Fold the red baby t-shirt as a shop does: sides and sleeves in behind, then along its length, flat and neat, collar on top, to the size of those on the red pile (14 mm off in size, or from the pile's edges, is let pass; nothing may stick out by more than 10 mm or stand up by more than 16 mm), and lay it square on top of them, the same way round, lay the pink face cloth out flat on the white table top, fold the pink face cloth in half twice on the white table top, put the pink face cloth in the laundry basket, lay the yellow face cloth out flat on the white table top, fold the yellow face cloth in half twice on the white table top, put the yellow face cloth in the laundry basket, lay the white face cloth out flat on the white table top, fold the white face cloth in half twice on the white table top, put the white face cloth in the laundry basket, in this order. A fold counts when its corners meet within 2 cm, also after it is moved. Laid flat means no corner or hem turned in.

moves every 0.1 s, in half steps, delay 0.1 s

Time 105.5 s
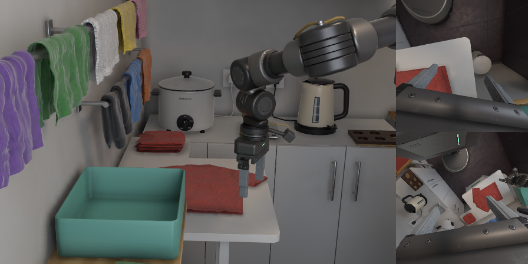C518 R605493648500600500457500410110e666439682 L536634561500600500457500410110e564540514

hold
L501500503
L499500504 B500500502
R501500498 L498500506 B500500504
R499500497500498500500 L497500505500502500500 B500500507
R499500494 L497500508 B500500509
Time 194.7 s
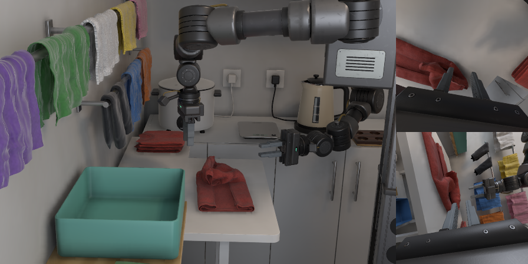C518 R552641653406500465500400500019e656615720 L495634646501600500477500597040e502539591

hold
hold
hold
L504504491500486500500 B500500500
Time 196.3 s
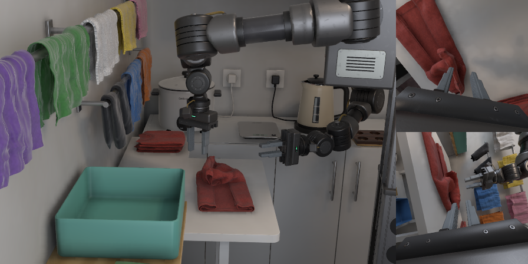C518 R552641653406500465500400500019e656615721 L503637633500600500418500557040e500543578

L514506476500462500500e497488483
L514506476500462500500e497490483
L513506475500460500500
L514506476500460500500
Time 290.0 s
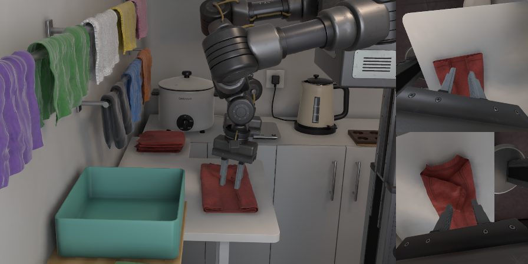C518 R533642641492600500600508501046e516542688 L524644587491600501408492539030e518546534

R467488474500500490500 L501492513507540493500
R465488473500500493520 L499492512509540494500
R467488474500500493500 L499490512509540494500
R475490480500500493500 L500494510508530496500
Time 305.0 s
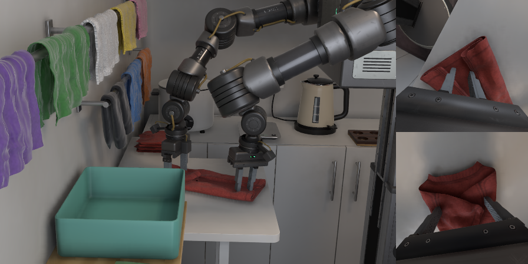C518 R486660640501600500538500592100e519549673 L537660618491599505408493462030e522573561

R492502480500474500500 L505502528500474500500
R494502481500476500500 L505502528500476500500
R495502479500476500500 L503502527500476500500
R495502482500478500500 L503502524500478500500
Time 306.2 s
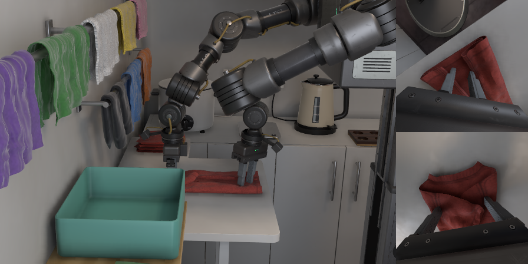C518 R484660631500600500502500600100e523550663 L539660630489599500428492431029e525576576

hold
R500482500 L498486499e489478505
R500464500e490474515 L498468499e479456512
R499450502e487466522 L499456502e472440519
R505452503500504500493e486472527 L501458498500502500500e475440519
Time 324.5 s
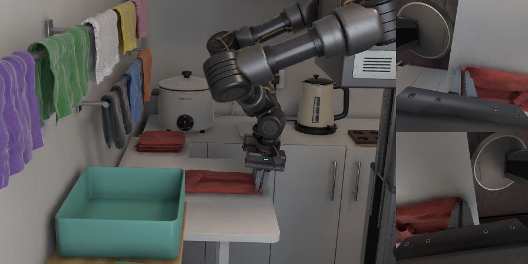C518 R549660642489599489599511497005e525569699 L548661616490599512401489503006e519565565

R509490501 L508488498
R510486500 L509484497
R517474500498500499500 L518472498502500497500
R526462498495500497500 L524464500505500496500
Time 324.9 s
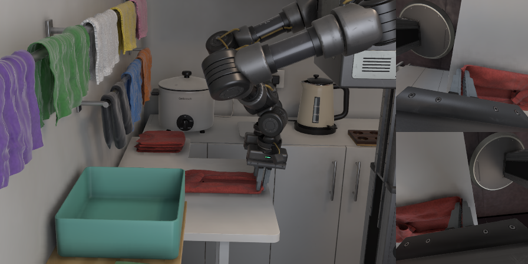C518 R551659643490599489599510497004e524569698 L550659616490599511401490503006e518563567

R530456499493500495500 L528456498506500495500
R530456499495500494500 L530456499506502495500
R523456499497500493500 L524456500503502492500
R517458500499500494500 L517458500500500493500
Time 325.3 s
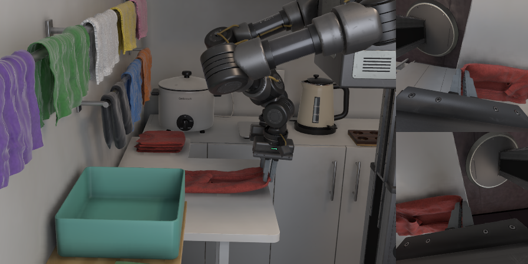C518 R556651642492599485600507497004e522565697 L555651616493599515400493503006e517560567

R514458500500500493500e482450480 L513458499500500493500
R513458499500500493500e478436475 L513458499500500493500
R513458499500500493500e480438479 L513458499500500493500
R513458499500498493500 L513458499499500494500
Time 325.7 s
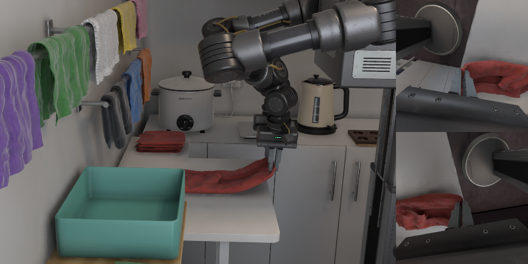C518 R559642642496599485600503497004e519556694 L558642616498599516400497503006e515553568

R508460498500500493500 L509460501499500494500
R503460499500500493500 L506460502498500492500
R502462501500500493500 L500462500498500492500
R500462500500500493500 L500462500500500493500e491458489
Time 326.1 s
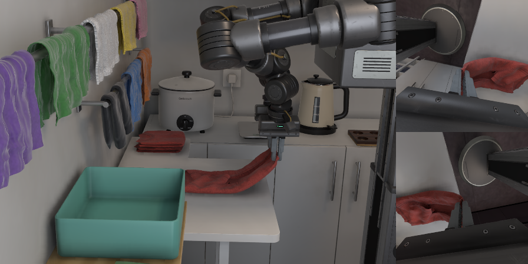C518 R561634642501599485600498497004e517547692 L560634616502599515400502503006e513546569

R500462500500500493500 L500462500500500493500
R498464499500500493500 L500462500500500493500
R487468501498500492500 L488468499500500493500
R477474501498500492500 L474474502500500493500
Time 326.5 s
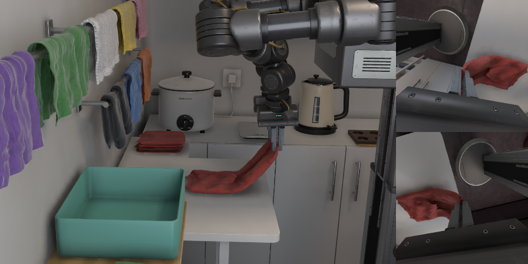C518 R560627642506599485600494497004e516540694 L560627616507599515400507503006e512538567

R467478502500500493500 L467480502500500493500
R468480500500500493500 L469480503500500493500
R480488501 L481486499499500494500
R493494500 L493494500
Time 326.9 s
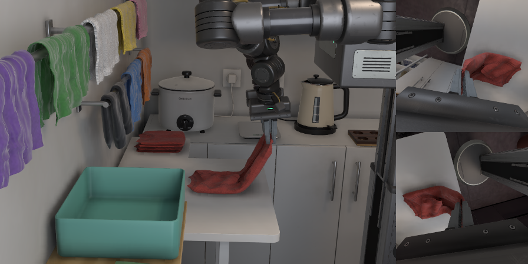C518 R555622642511598484599489497004e516535701 L554622616512598515401511503006e512533560

hold
hold
hold
hold
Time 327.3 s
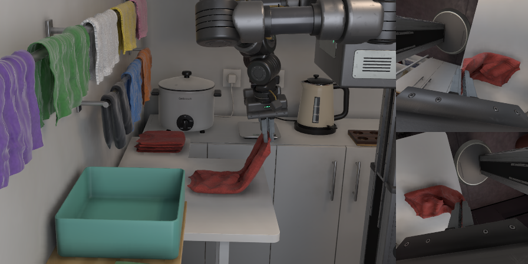C518 R554621642511598484599488497004e516535702 L553621616513598515401512503006e512532559

hold
R493508500 L493506500
R484516501499500497500 L486514500501500498500
R479520502 L478520500
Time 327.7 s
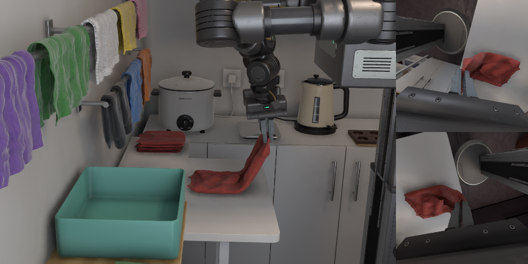C518 R553622642512598484599488497004e516535703 L552622616513598515401512503006e512533559

R474518502499500497500 L476520500502500497500
R463516501499500494500 L464516502501500496500
R451512500498500492500 L453510501500500493500
R444508503500500490500 L444508503500500490490
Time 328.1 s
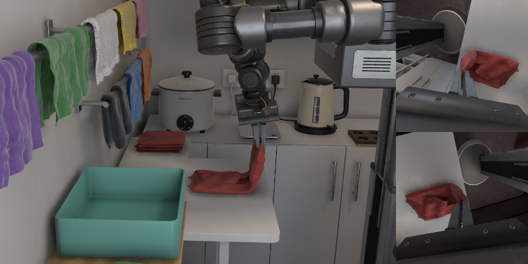C518 R547626643515598484599484497004e517538707 L547626616516598515401515503006e512536555

R442508503500500490500 L442510503500500490500
R440514502501500488500e502498508 L440514502499500487500e500496493
R438518501500500486500 L438518501499500487500
R436520502500500486500 L436518502499500484500
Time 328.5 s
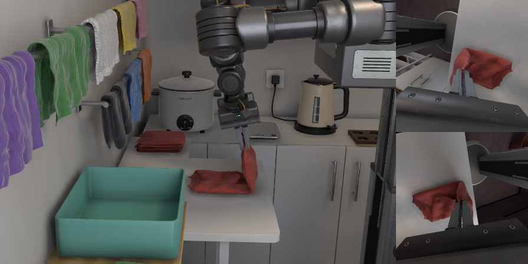C518 R536628643523596484597477497004e518538711 L535628617523596515403523503005e513536551

R437520503500500486500 L437520503499500484500
R440528502500500486500 L440528502499500484500
R444536503500500486500 L446536501497500486500
R447540502500500486500 L446540501497500486500
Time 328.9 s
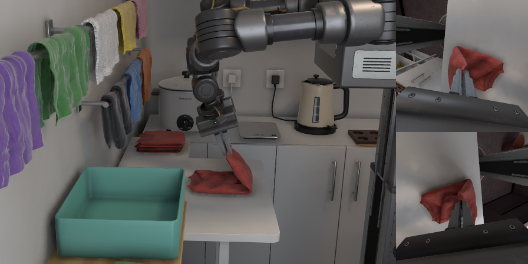C518 R524633643533593484594466497004e517540708 L523633617534593514406533503005e512538554

R448540501502500487500 L448542501497500486500
R454544500501498488500 L456544501499500487500
R463548501502498490500 L463546501498500489500
R467550502502500490500 L466548500498500492500
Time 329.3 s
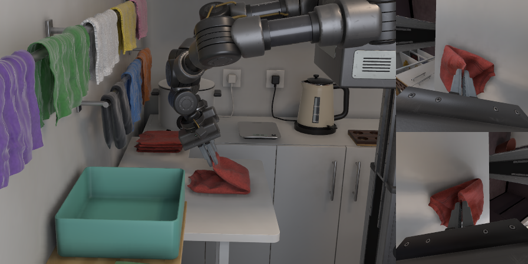C518 R514641644542590485591458498004e517545699 L514641617542590513409542503005e513543563

R470546501501500491500 L470546501498502492500
R480530501 L480530501
R490512500
hold
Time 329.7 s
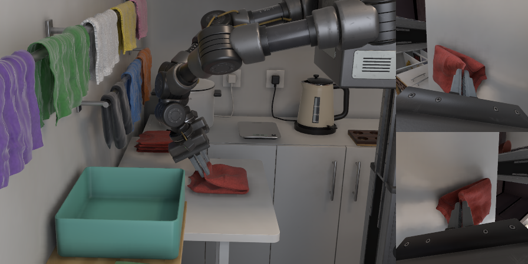C518 R509649644546587485588453498004e518551687 L508648617547588512412547503005e515550574

hold
L500500500
hold
hold
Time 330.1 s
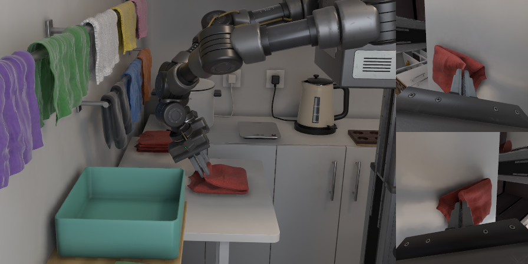C518 R509649644546588485588453498004e518551687 L508648617546588512411546503005e515550574

hold
hold
hold
hold
hold
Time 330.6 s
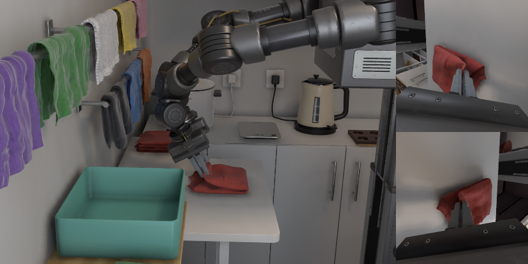C518 R509649644546588485588453498004e518551687 L508648617546588512411546503005e515550574

hold
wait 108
R494504501501500498500 L494504501
R487510501 L487510501499498497500
R483514500 L482516502
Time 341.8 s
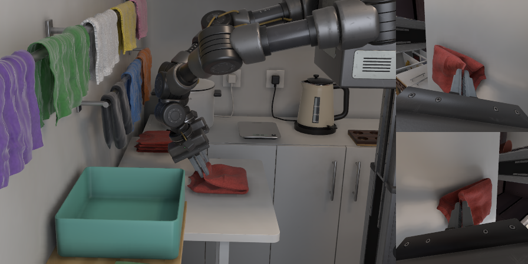C518 R509649644546588486588453498004e518551686 L508649617547588512412546503005e515550575

R482516502 L482516502
R484516501 L484516501
R488516499 L488516499
R491518499 L491518499
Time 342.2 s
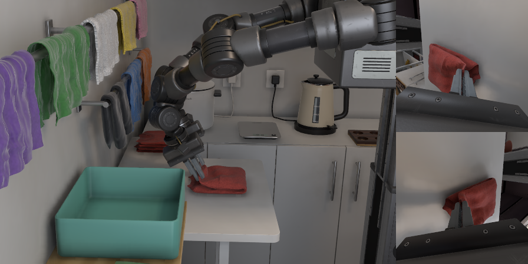C518 R505652644547587486588453497004e520554680 L505652618548587512412548502005e517553581

R493516500 L493518500
R494512501
L497504501
hold
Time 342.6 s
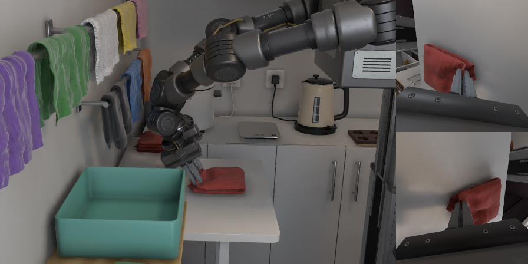C518 R504655644547587486588453498004e521557676 L503655618547587512412548502005e518556585

hold
hold
hold
R501498498500500500504 L500498500499500502510
R501496498501502503508 L503498499499500502507
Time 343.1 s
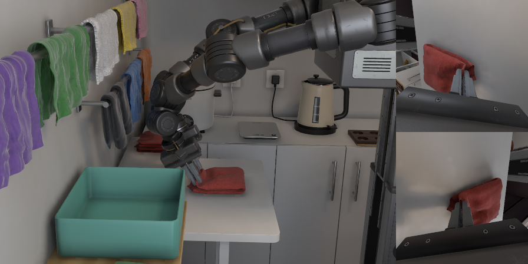C518 R504655644547587486588453497004e521557675 L503655618547587512412547502005e518556585

R503496499 L503496499501502503500
R503496499501500503513 L503498499501502503503
R504498498499500502500 L503496499
R501498498499500504500 L501498498499500504500
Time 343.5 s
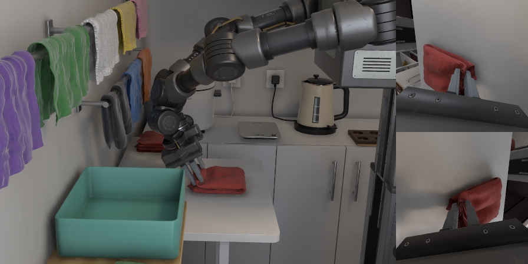C518 R504654644545588486589454497018e520556678 L503655618546588511411546503012e518555583

R494498501499500512500 L494498498499500512500
R487498501502500521500 L487500501500500522500
R482498502503500527500 L482498502501500527500
R481498499502500528500 L482498502501500527500
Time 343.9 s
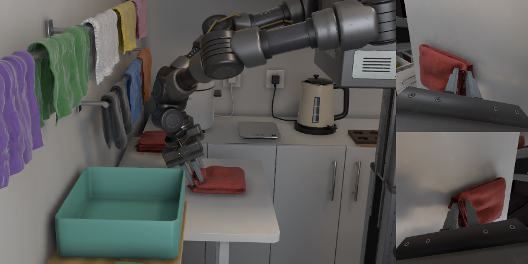C518 R503654644536592486593463496018e519554684 L502654618537592511407537503018e516553578

R478500500500500524500 L480498501500500524500
R478500500501500520500e497486522 L478500500501500520500
R477500501500500517500e496486512 L477500501500500517500
R478500500500500517500 L477500501500500517500
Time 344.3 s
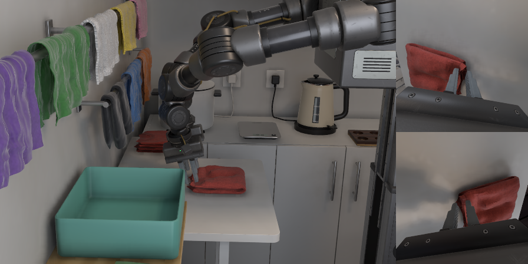C518 R499654644521597487597478496018e518552691 L498654618522597511403522503018e514551571

R477500501500500517500 L477500501500500517500
R480496501500500517500 L478496500500500517500
R482478505500500517500 L483480496501500516500
R487460508501500516500 L487460494501500516500e491464467
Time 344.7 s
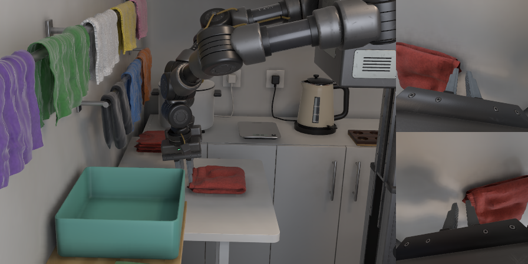C518 R494654644510599487599489496018e518550693 L494654618511599511401511503018e514550568

R489450509500500514500 L489448492501500516500e491454464
R490450510500500514500 L490450493501500516500e491452474
R494466505 L493466493500500510500e495470482
R498486503 Le498490492
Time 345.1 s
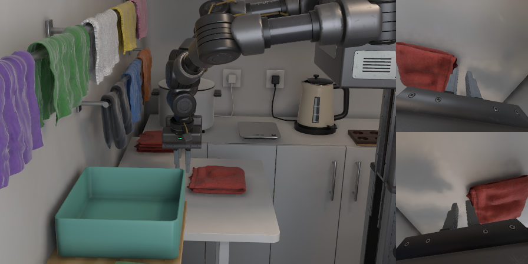C518 R492644646500599487600500496018e517544700 L491645616501599512400500503018e512542562

hold
R500500500500500500500
hold
hold
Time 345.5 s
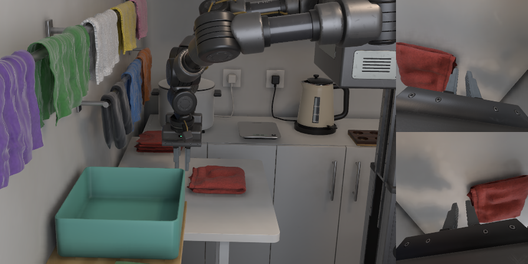C518 R492644646500599487600500496018e517542701 L491644616500599512400500503018e512541561

R502500501 B499500496
B496500485
B492500468
R502500504 L501498506 B488501452
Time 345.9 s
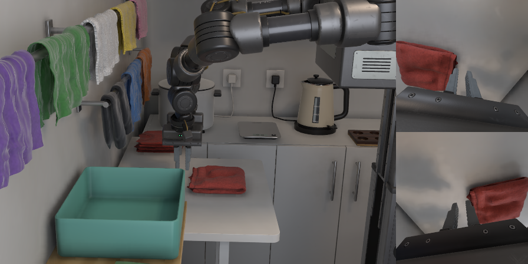C518 R493644649499599488600500494018e518542703 L492644619501599512400500506018e512541563

B485501440
R504498508 B483501433
L503498502 B483501429
L501500498 B482501429
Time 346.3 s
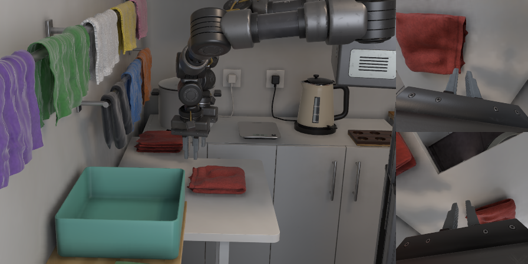C518 R506644673497599488597500476018e538542719 L499644643503599511403500523018e509541582

B484501435
B486501444
B489501457
B493500473
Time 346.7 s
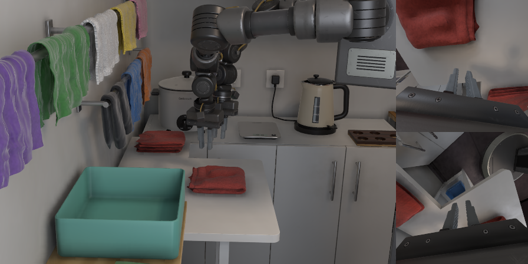C518 R523644693495599488591500459018e564542733 L511644665505599511409500541018e509541605

R498500496 L498500496 B497500490
R495500494 L495502494
R495502494
hold
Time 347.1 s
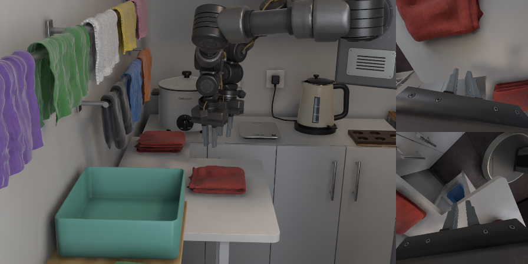C518 R526644695494599489590500456018e571542736 L513644668505599511410500544018e510541610

hold
hold
hold
hold
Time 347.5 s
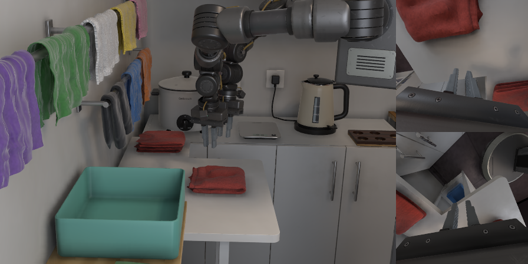C518 R526644695494599489590500456018e571542735 L513644669505599511410500544018e510541610

R499500494498500499500 L497500493500498500506
R506496477485504497500 L495498472500494500500
R515490457472508495500 L492498445500488500511
R519486445465512495500 L490498427502484501500
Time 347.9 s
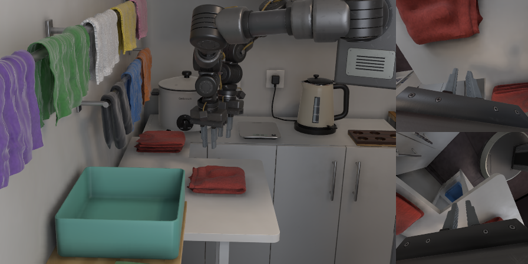C518 R527643693496598483589496455018e571543736 L512644665505599511409500541027e509541608

R519486438462510495500 L488498423502484501505
R518486439462510495500 L486498422503484499500
R518486442460510494500 L486498422501484498506e483490427
R517486444460512494500 L486498425500484500500
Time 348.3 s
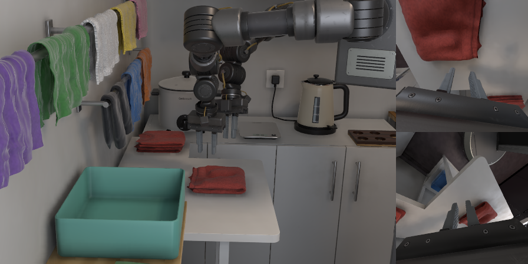C518 R530641681497591459585481451018e576548742 L510643650503599513405499531039e505540593

R518484442460512494500 L486496425500484500505
R518484442462510495500 L488496426500484500500
R517482441462510495500 L488498423500484500505
R516482443460510494500 L488498423502484501500
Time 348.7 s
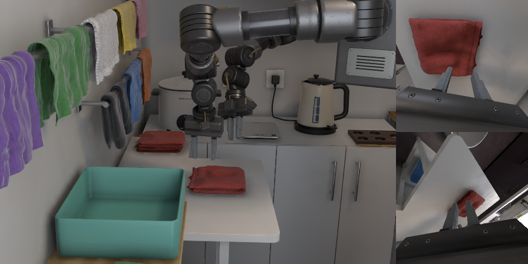C518 R534638670496578438581466452018e582556747 L507643636502599513402499520050e502539578

R517482444461512493500 L487498428503484499500
R517488451463516494500e536552511 L492498448501488498500
R518492457466518493504 L496500471498492499500
R520494460466520493500 L500502486498496499500
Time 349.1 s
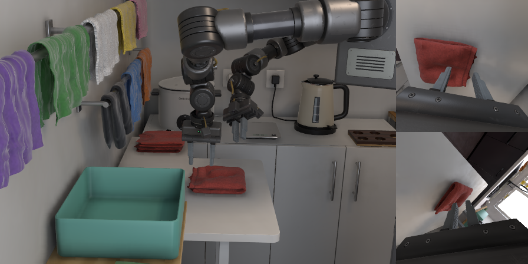C518 R537635659493560421574450455018e588566749 L505643623501599514401499511050e502538564

R520494465466520493503 L500502490500496500500
R521496463466522493500 L501502488500496500500
R519496462469522493500 L499502487500496500500
R519494462469522493500 L500502486500496500500
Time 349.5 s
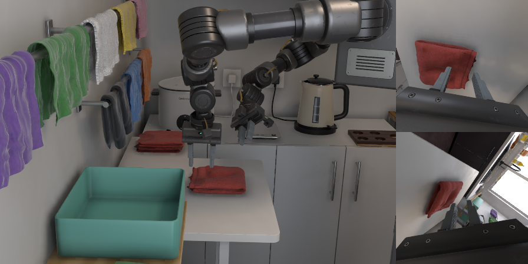C518 R541634652483542411566437458024e598578750 L505643621500599514400499508050e503539561

R518494464469520493504 L500502486500496500500e500492493
R518496467466520493500 L499502487500496500500e500492493
R520494465466520493500 L498502489499496497500e501498491
R520494465467522494500 L501502488499496497500
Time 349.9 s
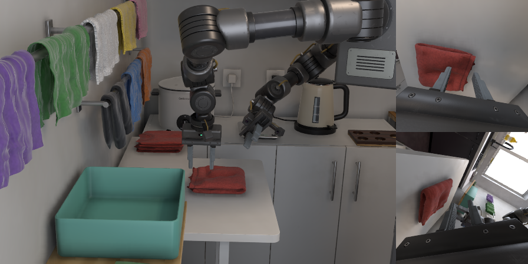C518 R544633645473523407557425465028e608590748 L505643618500599514400499505050e503538559

R518494467469522493506 L501502488500496500500
R521502480471524492500 L502502497499496502500
R521506498476526493503 L505502506497498501500
R525512510477528491500 L509504516496500499500
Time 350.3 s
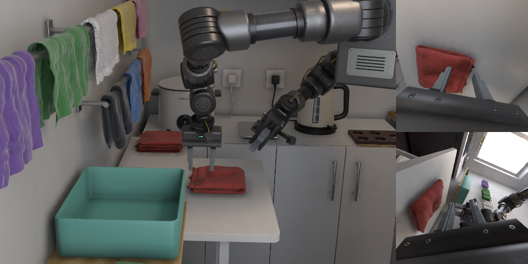C518 R548632640459506409548417473037e620601742 L505644617500599514400500503050e503539558

R525510513477528491503 L509504518496500499500
R526512511479528492500 L507504517496500499500
R523510509479528492504 L506504516494500501500
R524512507479528492500 L507504515
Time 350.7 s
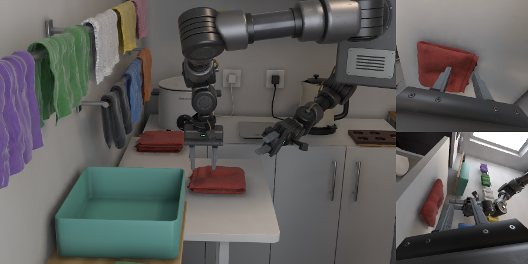C518 R553635642443496418538410477044e635609738 L507645620501599511400500503050e503539563

R525512510477528491503e566528465 L507504515497500501500
R525512510477528491500 L507504515496500499500
R526512511479528492503 L509504516496500499500
R525512510479528492500 L507504517496500499500
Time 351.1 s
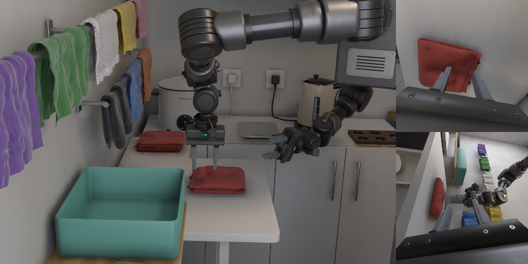C518 R557637644428489431529406485050e648614732 L508646623500600508400500503050e502540568

R526514511479528492504 L507506515494500501500
R526522515482532490500 L506508512
R530532521488534489504 L506510509497500501500
R532540524491536489500 L506512509497500501500
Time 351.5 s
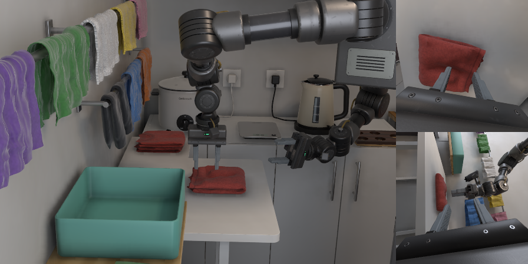C518 R562641647415486449521403492058e661618722 L509647626500600505400500503050e502541573

R533542526491536489504 L506512509497500501500
R533540526491536489500 L506514509497500501500
R533540526492536487504 L506512509497500501500
R533540526492538487500 L506512509496500499500
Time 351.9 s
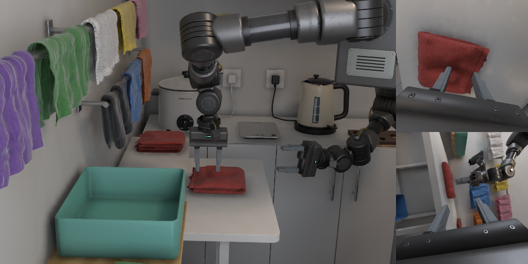C518 R569648652405490471512401494066e674619710 L511649628500600503400500503050e503543577

R533542526492538487504 L505512506
R536542525491538489500 L505514506497500501500
R534540524491534489500 L505512506497500501500
R523526516494522491500
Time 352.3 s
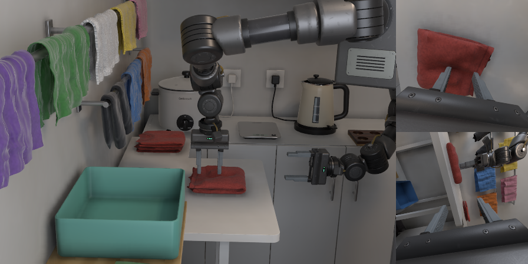C518 R576657657400497496503400498070e683619695 L512652629500600501400500503050e503545580

R509510508498510496500 L501502503
Re496502499
hold
hold
